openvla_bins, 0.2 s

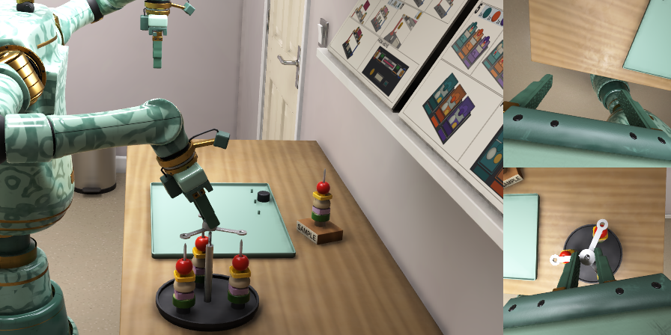R -76 91 1474, 38 80 46, 35 33 -87, 25. L -252 -290 2154, -6 94 34, 12 34 -93, 110. Base. Camera 771, 5 -94 -34

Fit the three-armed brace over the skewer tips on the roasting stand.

128 131 130 128 130 129 0 128 128 128 128 128 128 255 128 128 128
